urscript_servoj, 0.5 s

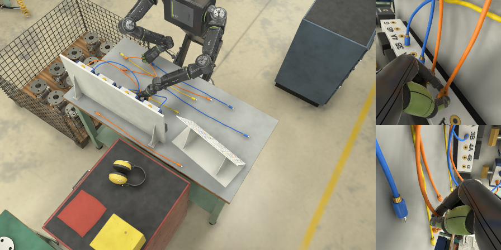R joints 83 3 -136 123 47 -116 111, 321 -161 843, 8 -74 -67, 99 10 1, 0, tips 15 43 125, 17 52 126, 6 45 63, -10 43 56, -22 41 51. L joints 81 20 -107 67 77 -25 -53, 658 56 861, 67 17 -72, 2 97 25, 2, tips 18 -34 125, 17 -57 126, 6 -45 63, -10 -43 56, -22 -42 51. Torso joints 445. Base. Camera 1391 815 2550, -42 -23 -88, -54 84 3
servoj([1.4487, 0.0578, -2.3696, 2.1505, 0.8181, -2.0196, 1.9454]) # right
rq_move(255) # right
set_thumb([0.015, 0.043, 0.125]) # right
set_index([0.017, 0.052, 0.126]) # right
set_middle([0.006, 0.045, 0.063]) # right
set_ring([-0.010, 0.043, 0.056]) # right
set_little([-0.022, 0.041, 0.051]) # right
servoj([1.4085, 0.3491, -1.8666, 1.1619, 1.3471, -0.4395, -0.9285]) # left
rq_move(249) # left
set_thumb([0.018, -0.034, 0.125]) # left
set_index([0.017, -0.057, 0.126]) # left
set_middle([0.006, -0.045, 0.063]) # left
set_ring([-0.010, -0.043, 0.056]) # left
set_little([-0.022, -0.042, 0.051]) # left
set_torso([0.445])
set_base([0.000, 0.000, 0.0000])

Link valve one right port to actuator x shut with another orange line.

servoj([1.3734, 0.0044, -2.3800, 2.0466, 0.7943, -2.0055, 1.9362]) # right
set_thumb([0.016, 0.058, 0.120]) # right
set_index([0.019, 0.037, 0.120]) # right
set_little([-0.021, 0.041, 0.051]) # right
servoj([1.4089, 0.3513, -1.8678, 1.1656, 1.3418, -0.4407, -0.9206]) # left
rq_move(255) # left
set_thumb([0.024, -0.057, 0.116]) # left
set_index([0.020, -0.033, 0.115]) # left
set_middle([0.006, -0.044, 0.063]) # left
set_little([-0.021, -0.041, 0.051]) # left
set_base([0.000, 0.000, -0.0004])
